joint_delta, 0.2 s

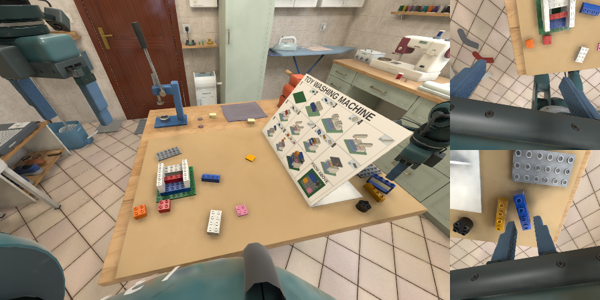R joints 99 56 -112 65 -79 79 -35, 534 -456 88, 0 0 -100, 68 -74 0, 26. L joints -6 121 32 113 128 -97 36, 333 328 336, 0 0 -100, 0 -100 0, 110. Torso joints 373. Base. Camera 112 14 488, 74 12 -66, 16 -99 0

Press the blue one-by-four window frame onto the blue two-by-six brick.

R500498500501500500503500 B500500500
